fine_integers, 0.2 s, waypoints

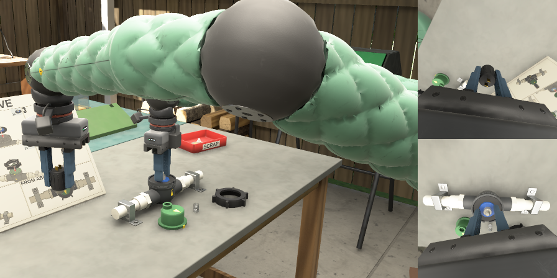R 778 299 79, 0 0 -100, 30 -95 0, 29. L 749 615 167, 0 0 -100, 85 52 0, 30. Camera 37 1082 511, 58 -76 -30, -79 -61 3
77779,29896,7945,-31039,-4730,-41,2859,74928,61493,16726,-15363,-27397,17,2989

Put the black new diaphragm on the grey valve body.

77731,29901,8560,-31040,-4729,-44,2859,74935,61494,16749,-15365,-27400,25,1615
